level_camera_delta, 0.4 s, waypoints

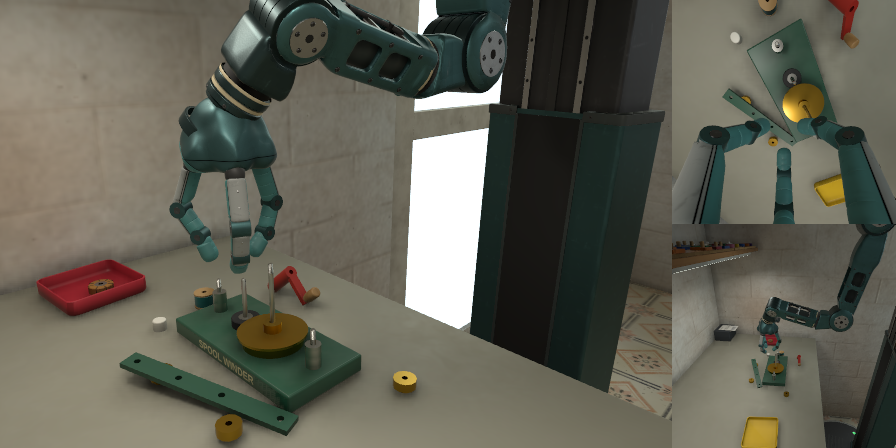R -110 193 506, 0 100 0, 98 0 -19, 38, tips 0 -28 152, 23 13 152, -23 14 152. Base. Camera 340, 0 31 95, 100 0 0

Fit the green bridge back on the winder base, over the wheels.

R468590437500467499507t500497500i503502500m497502500 B500500500
